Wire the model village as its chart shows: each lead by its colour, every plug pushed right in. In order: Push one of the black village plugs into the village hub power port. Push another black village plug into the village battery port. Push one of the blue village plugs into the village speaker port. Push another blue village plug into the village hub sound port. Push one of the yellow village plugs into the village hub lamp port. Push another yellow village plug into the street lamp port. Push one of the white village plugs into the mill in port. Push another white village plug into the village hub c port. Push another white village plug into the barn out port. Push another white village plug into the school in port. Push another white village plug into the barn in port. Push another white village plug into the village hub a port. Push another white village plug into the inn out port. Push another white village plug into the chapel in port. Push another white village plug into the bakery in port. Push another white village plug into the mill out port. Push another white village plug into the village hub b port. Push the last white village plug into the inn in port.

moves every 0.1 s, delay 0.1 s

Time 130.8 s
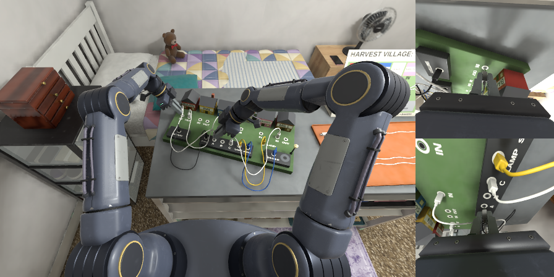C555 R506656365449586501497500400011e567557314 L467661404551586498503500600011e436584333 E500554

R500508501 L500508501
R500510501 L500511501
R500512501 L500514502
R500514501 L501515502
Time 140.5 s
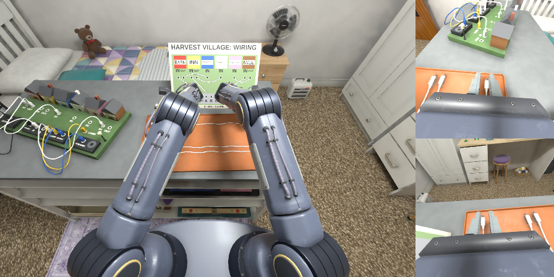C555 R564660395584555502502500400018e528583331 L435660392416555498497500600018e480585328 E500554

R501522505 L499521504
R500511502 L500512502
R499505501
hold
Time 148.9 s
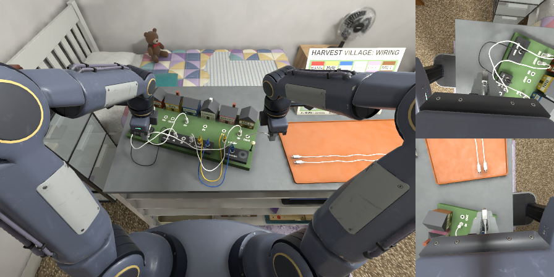C555 R554633346517599500499500400011e568537284 L444632347482598500500500600011e442535283 E500554

B502523499
B501517500
B501510500
hold
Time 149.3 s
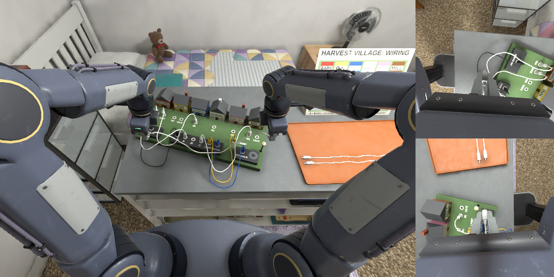C555 R554633346517599500499500400011e567537284 L444633347482598500500500600011e441535283 E500554

hold
hold
hold
hold
R485504496500501505500 L500503501499503496500
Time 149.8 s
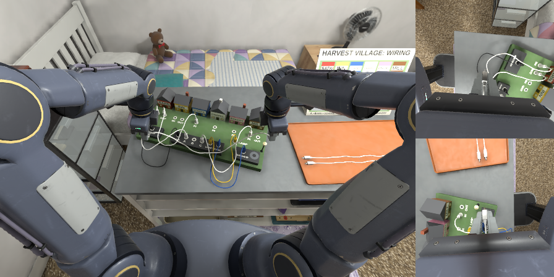C555 R554633346517599500499500400011e566537284 L444633347482598500500500600011e440535283 E500554

R468506490500502510500 L499505500498506492500
R455507485501502514500 L498507499497508488500
R447507483501503516500 L499508498497510486500
R445508482501503518500 L499507498497511485500
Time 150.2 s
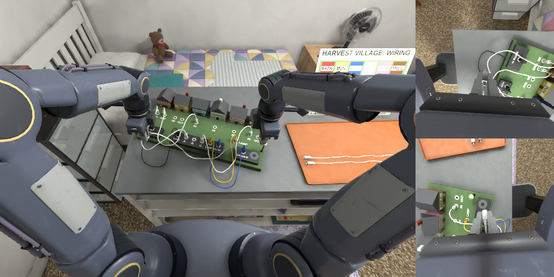C555 R543634342506600500497501400011e566536282 L444634346491600498507502600011e437535283 E500554

R444508482501503518500 L499507498497510485500
R445507482501503518500 L499507499497510485500
R445507482501503518500 L500507499497510486500
R446507484501503518500 L500506499496511486500
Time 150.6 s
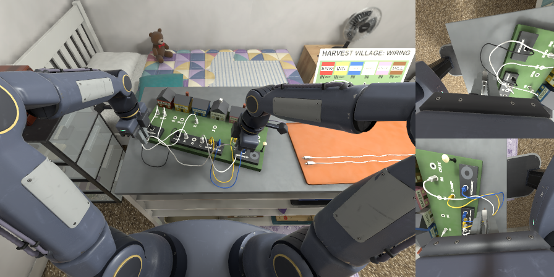C555 R520637334482598503493501400011e567536281 L443636345512599494523503597011e431537285 E500554

R448506489501503518500 L500505499496511485500
R458505508500500517500 L500505500496511485500
R471504527500497515500 L502505502497510486500
R486503544500496511500 L508505511496510488500
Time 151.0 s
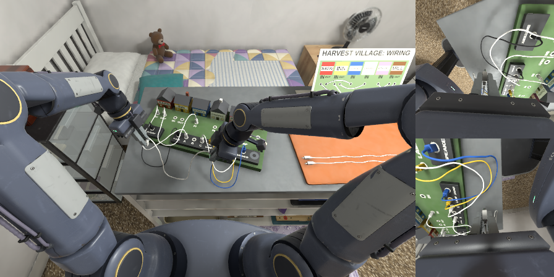C555 R500639331459591505490500401011e566537286 L443638344531594485538502592011e427540290 E500554

R497502551501498508500 L514506522496509489500
R505502551501506504500 L521505534496508491500
R508501548501514502500 L525503541497506493500
R510501545501518500500 L526501547498500497500e515521533
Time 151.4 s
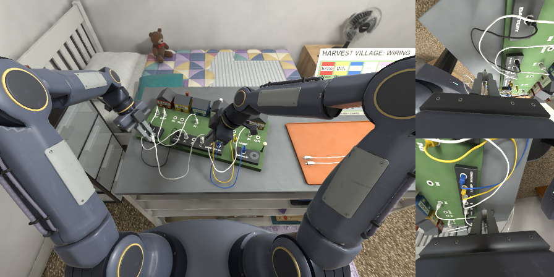C555 R497640349449586505490500400011e567544298 L448639352542587476550500587011e426547302 E500554

R511502544500519500500 L524501550499493499500e516520528
R511503541500520500500 L521502552500489500500e515520525
R510503538500519500500 L518503551500488499500e512521523
R510503534501519500500 L516503549501487499500
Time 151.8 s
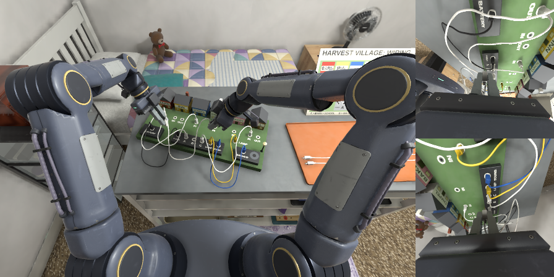C555 R501640366451586518465500406011e563546302 L458639371546585476545501589011e432557316 E500554

R511505533500519500500 L515505548501487500500
R510506530500519500500 L513508546500486500500
R509510527500518500500 L511513542500487500500
R506521520500512500500 L508524529500491500500
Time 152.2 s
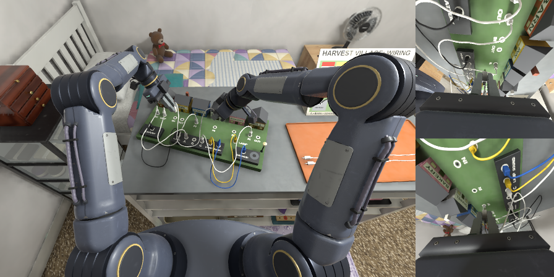C555 R506641379458585530441500419011e558547305 L465641390550585485529500596011e437569326 E500554

R503533513 L505534515
R502539508 L502538507
R500537505 L501536504
R500528502 L500527503
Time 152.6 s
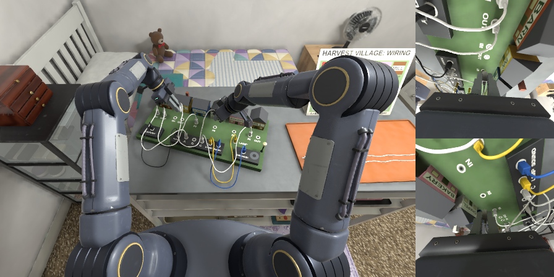C555 R507652385461586534433499426011e556553312 L467652397551585488521501598011e438579331 E500554

R500519501 L500519502
R500509501 L500510501
hold
hold
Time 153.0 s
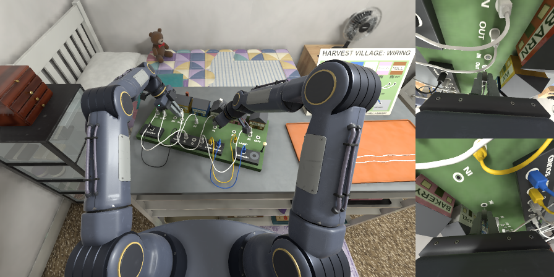C555 R507660386461585535433500426011e556557316 L467661398551585489521500598011e438583333 E500554

hold
R500502501
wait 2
R500504501 L501503502
R500506501 L502505502
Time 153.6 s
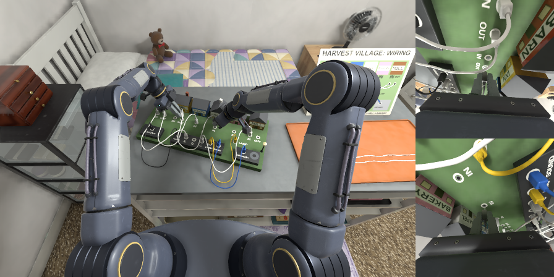C555 R507660386461585535433500426011e556557317 L467660398551585489521500598011e438582333 E500554

R500507501 L502507502
R500507501 L501507502
R500508501 L500508501
R500510501 L500510501
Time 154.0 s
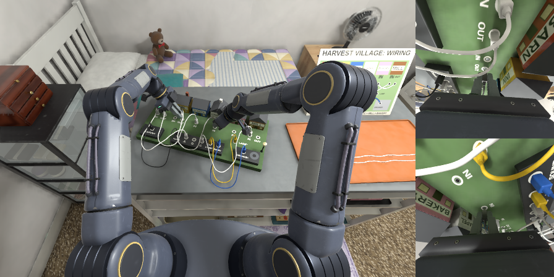C555 R507662386461585535433500426011e556558318 L468662398551585489521500598011e438584334 E500554

R500513501 L500512502
R500514501 L500514502
R500513501
R500512501499500499500
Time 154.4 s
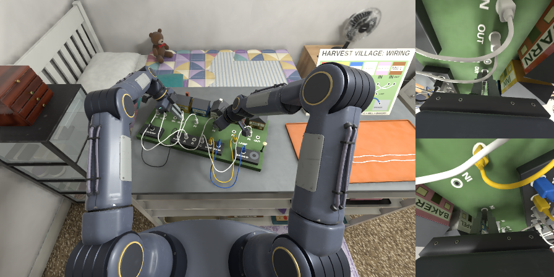C555 R507665386461585535433500426011e557560319 L468664399551585489521500598011e438585335 E500554

L500508501
hold
hold
R500505501 L500504501500500501500
R500502501 L500501501
